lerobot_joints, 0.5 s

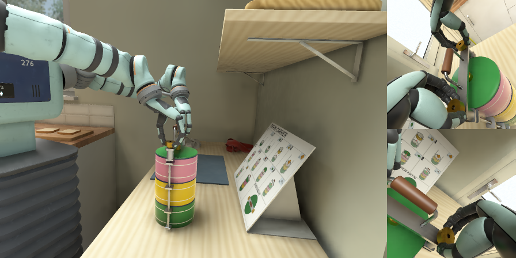R joints 99 13 -84 77 87 -90 115, 495 127 1119, 0 0 -100, 100 4 0, 19, tips 12 24 104, 20 56 105, 5 56 105. L joints 36 69 -24 113 100 -80 27, 457 268 1118, 0 0 -100, -78 62 0, 17, tips 15 -26 103, 20 -55 104, 5 -56 105. Torso joints 376. Base. Camera 768 -347 1259, -39 90 -19, 91 41 4
{"right_j1.pos": 98.7, "right_j2.pos": 12.8, "right_j3.pos": -84.2, "right_j4.pos": 77.1, "right_j5.pos": 87.2, "right_j6.pos": -90.1, "right_j7.pos": 115.3, "right_grip.pos": 24, "right_thumb_x.pos": 11.8, "right_thumb_y.pos": 24.1, "right_thumb_z.pos": 103.9, "right_index_x.pos": 20.1, "right_index_y.pos": 56.1, "right_index_z.pos": 104.9, "right_middle_x.pos": 5.3, "right_middle_y.pos": 55.8, "right_middle_z.pos": 104.6, "left_j1.pos": 36.0, "left_j2.pos": 68.9, "left_j3.pos": -24.4, "left_j4.pos": 113.2, "left_j5.pos": 100.3, "left_j6.pos": -80.4, "left_j7.pos": 27.1, "left_grip.pos": 21, "left_thumb_x.pos": 14.9, "left_thumb_y.pos": -26.1, "left_thumb_z.pos": 103.3, "left_index_x.pos": 20.2, "left_index_y.pos": -55.0, "left_index_z.pos": 104.4, "left_middle_x.pos": 5.2, "left_middle_y.pos": -56.4, "left_middle_z.pos": 104.6, "t1.pos": 376.5, "forward.pos": 0.0, "left.pos": 0.0, "turn_left.pos": 0.0}

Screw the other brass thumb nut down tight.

{"right_j1.pos": 99.0, "right_j2.pos": 12.3, "right_j3.pos": -84.3, "right_j4.pos": 76.5, "right_j5.pos": 87.7, "right_j6.pos": -90.9, "right_j7.pos": 116.3, "right_grip.pos": 33, "right_thumb_x.pos": 12.3, "right_thumb_y.pos": 20.7, "right_thumb_z.pos": 104.2, "right_index_x.pos": 20.0, "right_index_y.pos": 60.3, "right_index_z.pos": 104.8, "right_middle_x.pos": 5.3, "right_middle_y.pos": 60.3, "right_middle_z.pos": 104.6, "left_j1.pos": 35.9, "left_j2.pos": 68.9, "left_j3.pos": -24.1, "left_j4.pos": 112.7, "left_j5.pos": 101.0, "left_j6.pos": -80.1, "left_j7.pos": 25.3, "left_grip.pos": 32, "left_thumb_x.pos": 13.7, "left_thumb_y.pos": -22.2, "left_thumb_z.pos": 103.7, "left_index_x.pos": 20.3, "left_index_y.pos": -58.7, "left_index_z.pos": 104.5, "left_middle_x.pos": 4.5, "left_middle_y.pos": -59.9, "left_middle_z.pos": 104.9, "t1.pos": 376.5, "forward.pos": 0.0, "left.pos": 0.2, "turn_left.pos": 0.0}
